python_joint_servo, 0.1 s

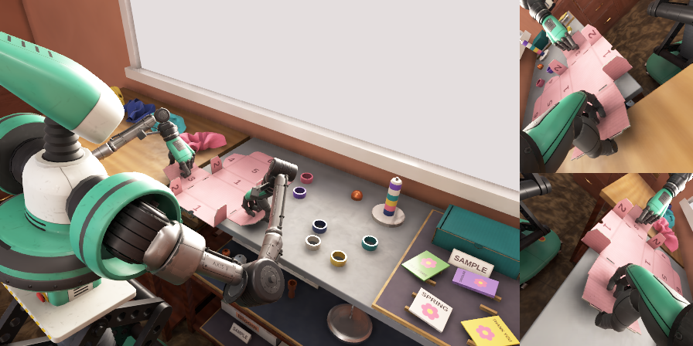R joints 46 32 -30 95 69 -94 -54, 502 -151 806, 0 -15 -99, 2 99 -15, 13, tips 17 25 105, 18 64 104, 6 43 71, -9 40 63, -21 39 57. L joints 44 35 -21 90 70 -99 -66, 512 223 806, 1 15 -99, 2 99 15, 13, tips 17 -26 105, 18 -64 104, 6 -43 72, -10 -40 63, -21 -39 57. Torso joints 200. Base. Camera -201 -716 1590, 65 52 -56, 63 -78 0
right.servo_j([0.802, 0.563, -0.525, 1.654, 1.210, -1.643, -0.941])
right.gripper.move(0.013)
right.move_thumb(0.017, 0.025, 0.105)
right.move_index(0.018, 0.064, 0.104)
right.move_middle(0.006, 0.043, 0.071)
right.move_ring(-0.009, 0.040, 0.063)
right.move_little(-0.021, 0.039, 0.057)
left.servo_j([0.763, 0.602, -0.368, 1.569, 1.226, -1.730, -1.148])
left.gripper.move(0.013)
left.move_thumb(0.017, -0.026, 0.105)
left.move_index(0.018, -0.064, 0.104)
left.move_middle(0.006, -0.043, 0.072)
left.move_ring(-0.010, -0.040, 0.063)
left.move_little(-0.021, -0.039, 0.057)
torso.move(0.200)
base.move(0.000, 0.000, 0.000)

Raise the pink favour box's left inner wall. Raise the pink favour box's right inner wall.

right.servo_j([0.740, 0.571, -0.440, 1.647, 1.314, -1.589, -1.009])
right.gripper.move(0.002)
right.move_thumb(0.018, 0.035, 0.103)
right.move_index(0.019, 0.060, 0.103)
right.move_middle(0.006, 0.043, 0.068)
right.move_ring(-0.009, 0.040, 0.061)
right.move_little(-0.020, 0.040, 0.055)
left.servo_j([0.729, 0.594, -0.287, 1.520, 1.337, -1.711, -1.211])
left.gripper.move(0.001)
left.move_thumb(0.018, -0.035, 0.103)
left.move_index(0.019, -0.060, 0.103)
left.move_middle(0.006, -0.043, 0.068)
left.move_ring(-0.010, -0.040, 0.060)
left.move_little(-0.020, -0.039, 0.054)
